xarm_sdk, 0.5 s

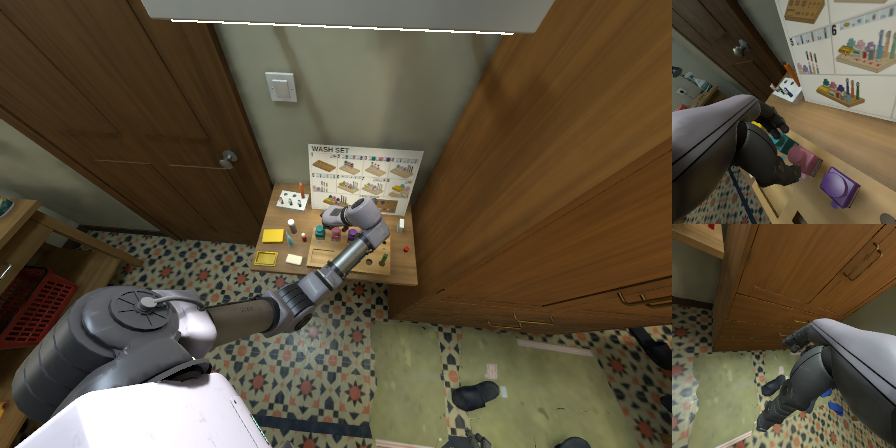R 270 -330 83, 0 0 -100, 100 0 0, 96, tips 15 -12 123, 26 105 124, 5 106 125, -16 106 122, -40 102 103. L 501 340 133, 0 0 -100, 18 -98 0, 51, tips 15 -16 124, 24 -82 125, 5 -82 125, -11 -40 66, -27 -38 59. Base. Head 45 60. Camera 207 47 856, 35 36 -87, 71 -70 0
right.set_servo_cartesian([269.8, -329.9, 83.4, 180.0, -0.1, 90.0])
right.set_gripper_position(850)
right.move_thumb(15.0, -12.1, 123.1)
right.move_index(25.9, 105.5, 124.4)
right.move_middle(5.0, 106.4, 125.3)
right.move_ring(-16.1, 106.2, 121.7)
right.move_little(-39.7, 102.0, 103.2)
left.set_servo_cartesian([500.6, 339.6, 133.0, 179.8, 0.2, 10.3])
left.set_gripper_position(450)
left.move_thumb(15.0, -16.0, 124.4)
left.move_index(23.7, -82.1, 125.3)
left.move_middle(5.0, -81.6, 125.3)
left.move_ring(-11.3, -39.9, 65.6)
left.move_little(-27.1, -38.0, 59.1)
base.move(0.0, 0.0, 0.0)
head.move(45.3, 59.9)

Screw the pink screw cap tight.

right.move_thumb(15.0, -12.0, 123.1)
right.move_index(25.9, 105.4, 124.4)
right.move_ring(-16.1, 106.2, 121.8)
left.set_gripper_position(269)
left.move_thumb(16.0, -27.6, 123.4)
left.move_index(23.0, -69.4, 124.4)
left.move_middle(5.0, -70.0, 124.3)
left.move_ring(-11.3, -39.9, 63.6)
left.move_little(-27.1, -38.0, 58.1)
base.move(0.0, 0.1, 0.0)
